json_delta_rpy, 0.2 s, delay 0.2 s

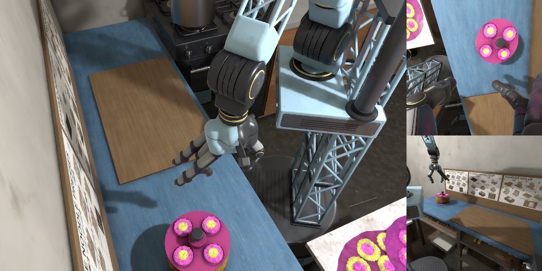R 306 463 324, 1 0 -100, 95 31 1, 74, tips 0 -50 176, 30 123 159, 0 48 178, -30 122 159. Base. Camera 294 915 947, 11 -66 -75, -99 -15 -1

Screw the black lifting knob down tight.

{"done": true}
